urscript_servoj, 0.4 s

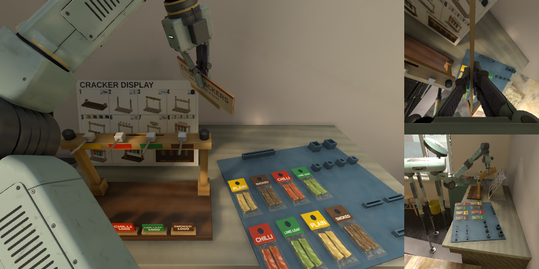R joints -35 120 54 84 57 106 -85, 647 -179 347, 11 -29 -95, 25 -92 31, 4. Torso joints 607. Base. Head -20 36. Camera 238 -30 492, 76 -28 -59, -34 -94 0
servoj([-0.6153, 2.0963, 0.9428, 1.4649, 1.0023, 1.8457, -1.4754])
rq_move(246)
set_torso([0.607])
set_base([0.000, 0.000, 0.0000])
set_head([-0.3491, 0.6282])

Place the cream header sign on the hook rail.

servoj([-0.6130, 2.0986, 0.9439, 1.4648, 1.0026, 1.8455, -1.4772])
rq_move(255)
set_base([0.037, 0.053, 0.0001])
set_head([-0.3515, 0.6282])
